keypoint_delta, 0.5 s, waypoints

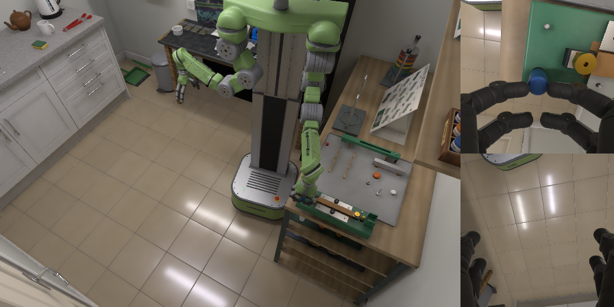R -297 1198 1408, 0 100 0, -61 0 -79, 126, tips 18 -74 147, 18 74 147, -18 74 147, -18 -74 147. L 293 1260 701, 0 100 0, 93 0 -38, 16, tips 19 16 130, 18 -16 130, -18 -12 128, -18 11 128. Base. Camera 1341, -3 79 62, 100 4 0

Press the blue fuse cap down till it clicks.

R500500502500501500500500500r500500500 L500523502487501506514501495t500492497i500512496m500507498r500493497 B500500500
